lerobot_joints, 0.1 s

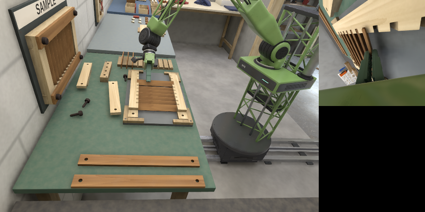R joints 7 48 103 71 48 129, 905 68 37, 19 68 -70, -19 -68 -71, 5. Torso joints 608. Base. Camera 1204 900 564, -33 -73 -60, -94 34 11
{"j1.pos": 7.0, "j2.pos": 48.4, "j3.pos": 103.5, "j4.pos": 71.5, "j5.pos": 47.9, "j6.pos": 129.0, "grip.pos": 5, "t1.pos": 607.7, "forward.pos": 0.0, "left.pos": 0.0, "turn_left.pos": 0.0}

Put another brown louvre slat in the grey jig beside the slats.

{"j1.pos": 6.3, "j2.pos": 49.1, "j3.pos": 103.3, "j4.pos": 72.2, "j5.pos": 47.3, "j6.pos": 128.8, "grip.pos": 0, "t1.pos": 607.6, "forward.pos": 0.0, "left.pos": 0.0, "turn_left.pos": 0.0}
